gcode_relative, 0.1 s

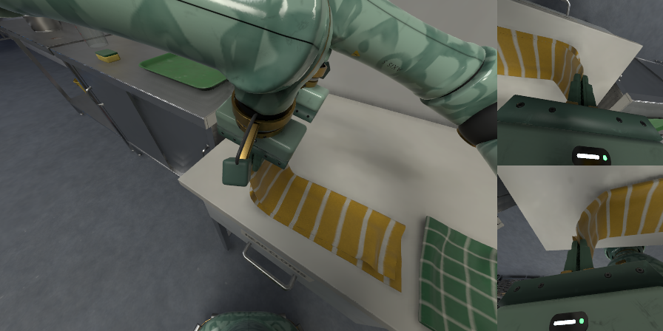R 507 -55 956, -6 23 -97, -52 -84 -16, 3. L 430 -11 957, 23 4 -97, 51 85 15, 2. Base. Head 0 50. Camera 226 0 1193, 64 0 -77, 0 -100 0

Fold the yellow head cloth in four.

T1 G91 G1 X0.0 Y0.0 Z0.0 A0.0 B0.0 C0.0 S3.4
T2 G91 G1 X0.0 Y0.0 Z0.0 A0.0 B0.0 C0.0 S3.0
M100 (base) -1.3 -2.4 0.0
